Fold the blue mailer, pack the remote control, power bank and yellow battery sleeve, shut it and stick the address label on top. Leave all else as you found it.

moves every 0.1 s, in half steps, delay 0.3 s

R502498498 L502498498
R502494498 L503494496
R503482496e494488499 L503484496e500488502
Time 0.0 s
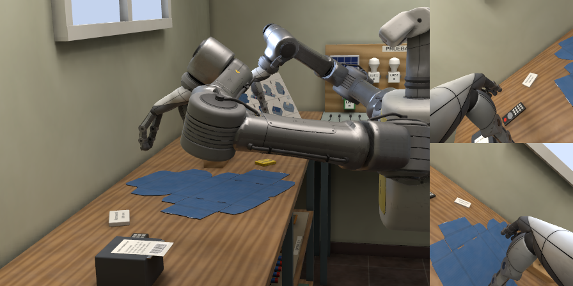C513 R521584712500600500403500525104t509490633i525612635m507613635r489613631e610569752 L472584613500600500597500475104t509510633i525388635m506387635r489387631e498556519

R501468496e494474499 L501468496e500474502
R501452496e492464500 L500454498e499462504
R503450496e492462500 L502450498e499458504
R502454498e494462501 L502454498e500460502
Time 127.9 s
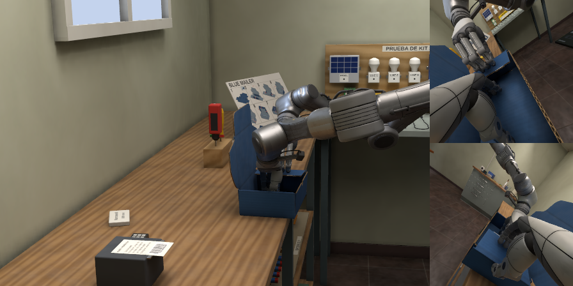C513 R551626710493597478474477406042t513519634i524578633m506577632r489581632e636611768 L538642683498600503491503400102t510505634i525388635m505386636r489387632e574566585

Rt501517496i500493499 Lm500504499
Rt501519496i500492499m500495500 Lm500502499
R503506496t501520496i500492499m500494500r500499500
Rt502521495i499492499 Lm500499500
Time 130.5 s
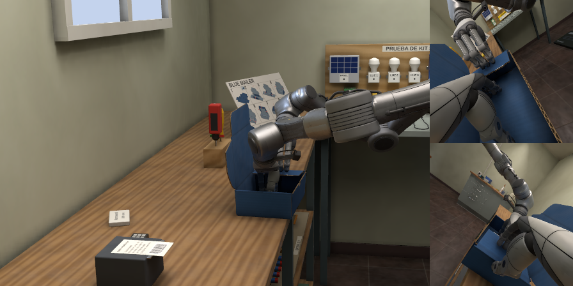C513 R550626710491595470474468409035t514524635i524575635m506575634r489573632e638613768 L536642682500600502490502401103t509506633i525388635m506384635r489387632e573565585

Rt500507499i500498500m500497500r500501500 L494514480m500505501
Rt500506499r500500499 L496528487m500507502
Rt500505499 L500530492m499509502
Rr500499500 L500530490m499511503
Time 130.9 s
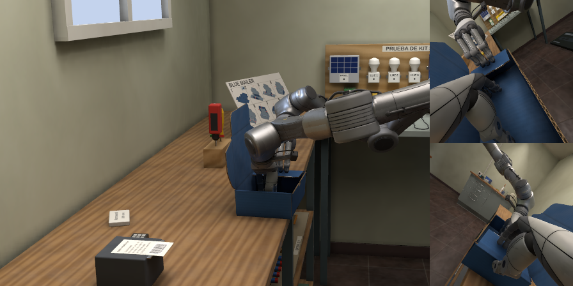C513 R550626710491595470474468409036t515526634i524578635m506578635r489573632e638613768 L535643679500600500488500401104t510505634i525387635m507377633r489387632e574565584

Rt500503500r500499500 Lm499513503
Rt500501500i500501500 Li500501500m499514503
Rr500499500 Lm498516504
Rt500501500 Li499501500m498518504
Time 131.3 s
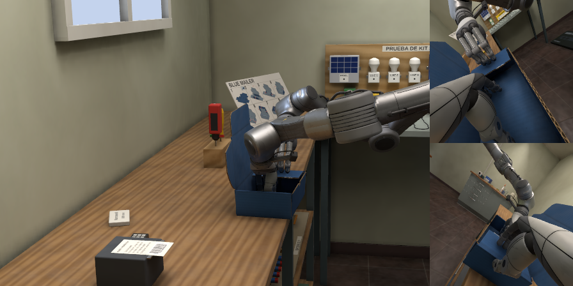C513 R551626710491595470474469409032t515528634i524575635m506576635r489573631e638613768 L535643679500600500488500401104t509506633i525387635m508378633r489387632e574566585

Rt500501500 Lm498519504
Ri500501500 Lm498521504
Rt500501500 Lm498522504
Lm498523504
Lm498525504
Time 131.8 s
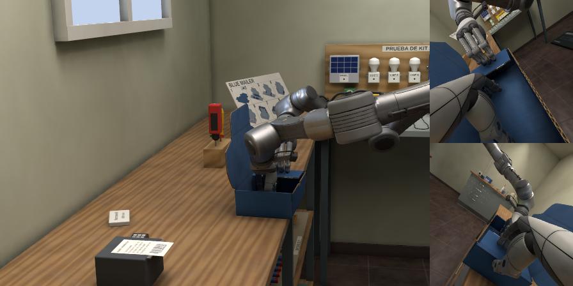C513 R550627710491595470474469409033t515527634i524577635m506576635r489571631e638613768 L535643679500600501488501401104t509507633i525388635m507380633r489387632e574566584

Rt500501500 Lm498526504
L499532485m498526503
Li501500500m498525503
R498504498498500500500m500499501 Lm498524503
R498508498496500501500t500499500i500501500m500501500r500502500
R498510500491502502500t500498500r500505500
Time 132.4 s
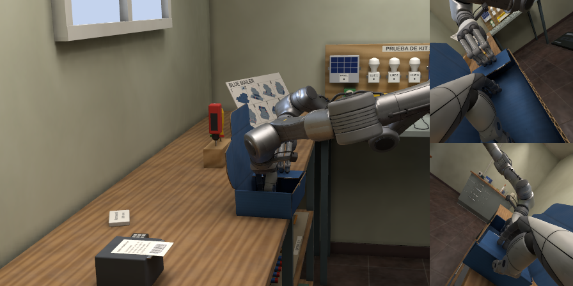C513 R550627710491595470474469408034t515527634i524577635m506576635r489571631e638613768 L535643679500600502488502401104t509507633i524388635m507385634r489387632e574566584

R498514500489502502500t499494500i500504500m500506500r500510500
R496516499489502502500t500497500i501500500m500502501r500506500
R496518497491502502500t499495500i500503500m500506502r500506500 Lm499517503
R497518495493502503500t499494500i500505500m500509502r500506500 Lm499515503
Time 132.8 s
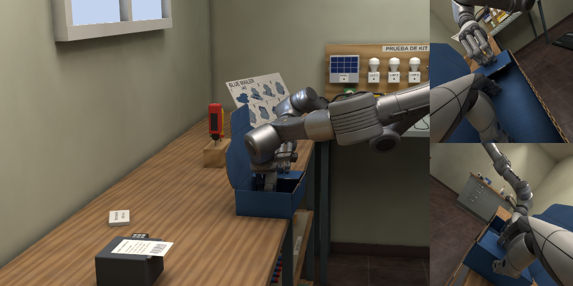C513 R550627710490594467475466410035t514526634i524578635m506576634r489573631e639614768 L535642679500600503488503401102t509507633i525388635m506390635r489387632e574567584

R497516493i500506500m500509501 Lm499514503
R497516493500500498500t500500499i500501500m500503500r501500500 Lm499512503
R495514493507500497500t500499500i500501500m500501500r500501500 Lm499510503
R496514491513500496500t500503500i500499500m500500499r500498500 Lm499509503
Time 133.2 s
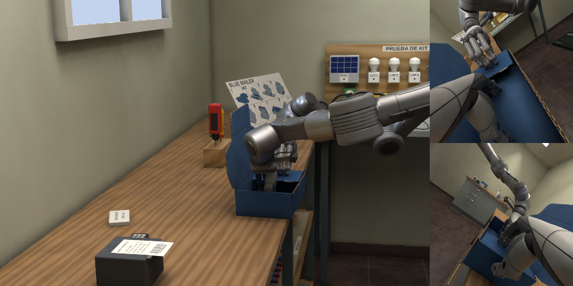C513 R550630709487591461474459412046t514520634i525581635m506583636r489582631e641617766 L534642679500600504488503401100t509507633i525388635m506393636r489387632e574567584

R496514491524500492500t500507500i500497500m500498499r500497500 Lm498508503
R496512491531500490500t501509499i500496500m500497499r500496500 Lm498507503
R496510491533502490500t500507499 Lm498506503
R495512493532502492500t500506499i500496500m500498500r500498500 Lm498505503
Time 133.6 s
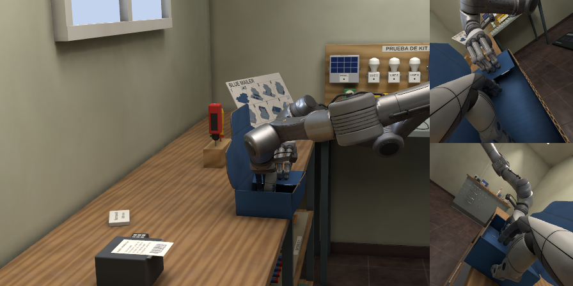C513 R550632708488592463474461412052t513518634i525585635m506587636r489584631e641617766 L534642679500600504488504401100t509507633i525388635m507393636r489387632e574567583

R497512495530500492500t500506499m500498500r500498500 Lm498504502
R498512498528500491500t500506499 Lm498503502
R498512498529500489500t500505499i500497499m500498500r500498500 Lm498503502
R498512498531500490500t500505500m500498500r500498500 Lm498502502
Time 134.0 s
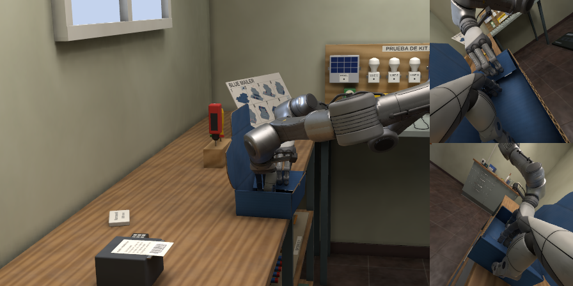C513 R550635708495599485471484406044t514523634i525582635m506584635r489580631e635612766 L534642679500600504488503401100t509506633i525388635m506392636r489387632e574567583

R498510498530500492500t499504500i500497500 Lm498501503
R498508500526500493500t499505499i500497500m500498500 Lm498500503
R498504502517500495500t499506499i500496500m500498500r500498500 Lm498499502
R500504502t499507499i499495500m500497500
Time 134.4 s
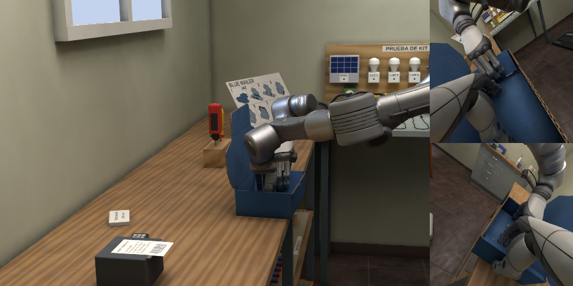C513 R550637708501600506471506404038t515526633i525579634m506582635r489578631e629607764 L534642679500600503488503401099t509506633i525388635m506392635r489387632e574567583

Rt499508499i499495500m500497500r500498500 Lm498498502
Rt499509498i499494499m500497499r500498500
Rt499510498i500493499m500497500r500497500 Lm498497502
Rt499511497i500492498m500497499 Lm498496502
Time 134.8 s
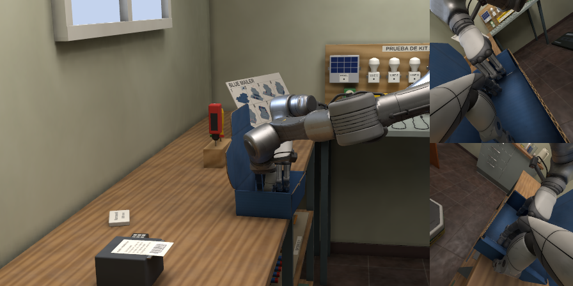C513 R550637709505598518471519406033t515529633i525577635m506579635r489576631e626605763 L534642679500600503488503401099t510505634i525388635m506391636r489387632e574566583

Rt499512497m500497500
Rt499514496i499492498m500497499r500499500 Lm498495501
Rt499515496 Lm498494501
Rt499516496i499493499m500498500r500499500
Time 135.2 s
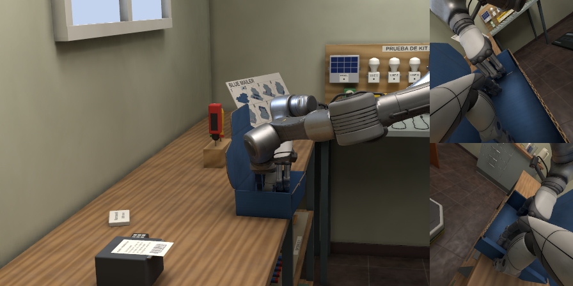C513 R550637709505598518471519406027t515531633i525574635m506576634r489573631e626605763 L534642679500600503488503401099t510505634i525388635m507391636r489387632e574566583

Rt499517495i500493499m500498500r500498500 Lm498493501
Rt499519494i500492498m500497500
R498502498498498500500t499520494i499490498m500496500r500498500 Lm498492501
R498510500485496503500t498518495i499492498m500497500
R500520502474496507500t498519494i499491498 Lm498491500
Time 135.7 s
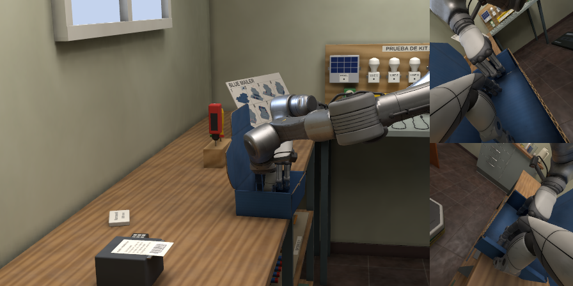C513 R550637710505598518471519406023t516533633i524571634m506572634r489572631e626605763 L534642679500600503488503401099t510504634i525388635m507390636r489387632e574566583

R501522504476498506500t499524492i499490497m500497499
R499518504485498503500t499527491i499489497m500496499r500499500 Lm497490500
R500518502t499527491i499488497r500498500
R500518502496500499500t499527490i499487496m500496498 Lm497490500
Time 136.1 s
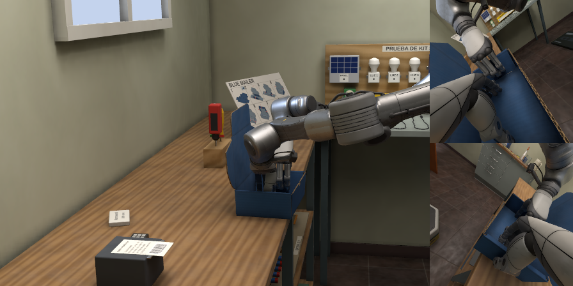C513 R550638710501600507472507404021t516533633i525570634m506570634r489570631e629607765 L534642678499600502488502401098t510504634i525388635m507390635r489387632e574566583

R500520502t503528489i498485495m500495498r500496499 Lm497489500
R502520502t503529488r500495499
R502520502t503530488i498484495m500494498
Rt503530488 Lm498488500
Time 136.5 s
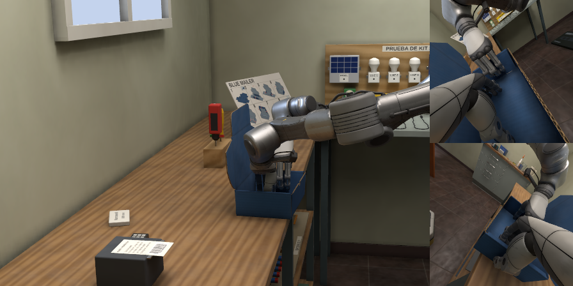C513 R550638710500600502472502404020t516534633i525570635m506570634r489569631e631608766 L534642678499600502488502401098t510503634i525388635m506389635r489387632e574566584

R502520502t503530488r500495498
R501520504t503530488
Rt503530488 Lm497488500
Rt503530488r500496499
Rt503530488 Lm498494500
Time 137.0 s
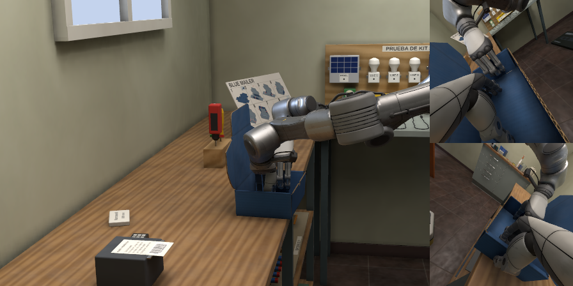C513 R550638710499600502473502404019t516535633i525570634m507570634r489569631e631609766 L534642678499600502488502401098t510503634i525388635m506388635r489387632e574566584

Rt503529488 Lm499497500
Rt503529488 Lm500500501
Rt503529488 Lm501504502
Rt503529488 Lm501506502
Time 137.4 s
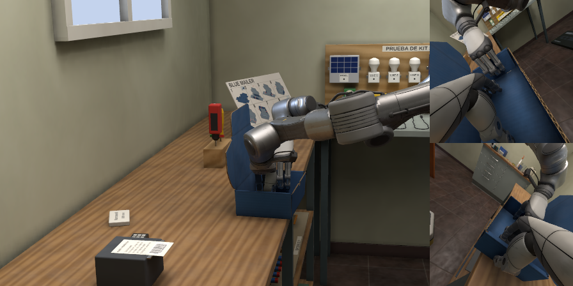C513 R550638710500600502473501404018t516536633i525570635m507570634r489569631e631609766 L534642678499600501488501401104t510504634i525388635m505378634r489387632e574566584

Rt503529488 Li499499500m501508502
Rt503529488 L504532493m501510503
Rt503529488 Lm502511503
Rt503529488 Lm502513503
Rt503529488 Lm502514503
Rt503529488 Lm502516503
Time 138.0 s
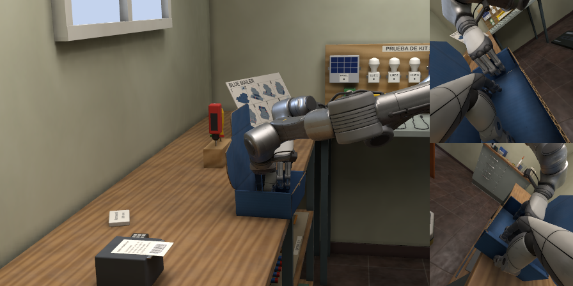C513 R550638710499600501473501404018t516536633i525570635m507570634r489569631e632609766 L534643679499600501489501401104t509505633i525387635m505378634r489387632e574566584

Rt503529488 Lm502517503
Rt503529488 Lm503519503
Rt503529488 Li501500500m503520503
Rt503529488 Lm503521503
Rt503529488 Lm502522503
Rt503529488 Lm502521503
Rt503529488 Lm501520503
Rt503529488 Lm501519503
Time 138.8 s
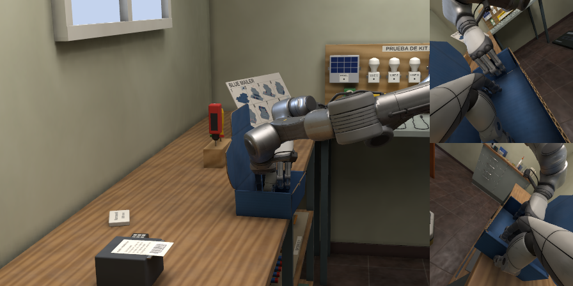C513 R550638711499600501473501404018t516536633i525570635m507570634r489569631e632609766 L534643679500600502489502401104t509507633i525387635m506382634r489387632e574566584

Rt503529488
Rt503529488 Lm501516503
Rt503529488
Rt503529488 Lm501514504
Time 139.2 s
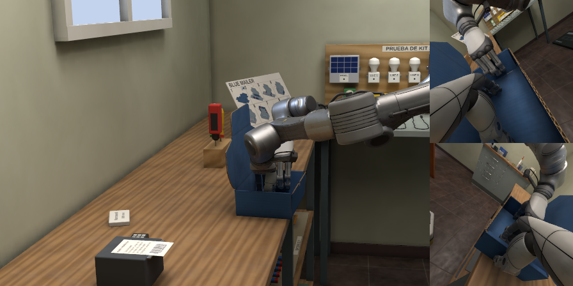C513 R550638711499600501473501404018t516536633i525570635m507570634r489569631e632609766 L534642679499600502489502401103t509507633i525387635m507388634r489387632e574566584

Rt503529488 Lm501513504
Rt503529488
Rt503529488 Lm501512503
Rt503529488
Rt503529488 Lm500511502
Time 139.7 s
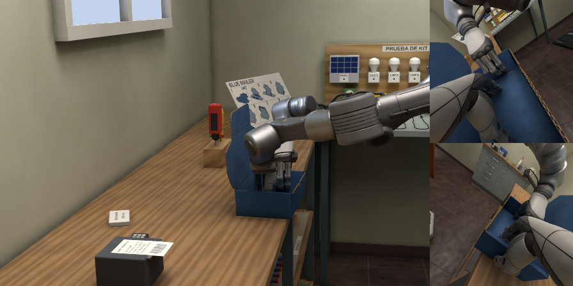C513 R550638711499600501473501404018t516536633i525570635m507570634r489569631e632609766 L534642679499600503489503401101t509506633i525387635m507390636r489387632e574567584

Rt503529488 Lm500510502
Rt503529488
Rt503529488 Lm500509502
Rt503529488
Rt503529488 Lm500508503
R502518502500500500500t503529488
R502516502498500500500t503529488 Lm500507503
R502512502498500500500t503529488
R502510502496500499500t503529488 Lm500506502
R502506502496500499500t503528488
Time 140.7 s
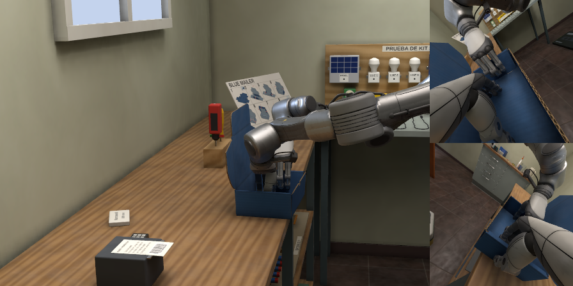C513 R550638711499600501473501404018t516536633i525570635m507570634r489569631e632609766 L534642679499600503489503401101t509506633i525387635m507390636r489387632e574567584

R502502502496500501500t503527488r500495498
R500500500496500501500t502526489 Lm500505502
R500500498t502527489i498483494m499493498
Rt502526489 Lm500504503
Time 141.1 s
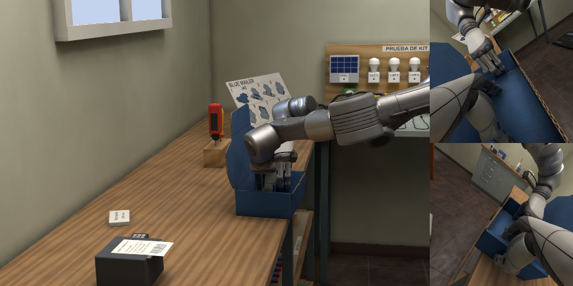C513 R550638711499600498473498404016t517538632i525569635m507570634r489569631e633609767 L534642679500600503489503401101t509506633i525387635m507390635r489387632e574566583

Rt502527489
Rt502527489i498485495m500495499 Lm499503503
Rt502526489r500498500
Rt502526489m500495499 Lm499502502
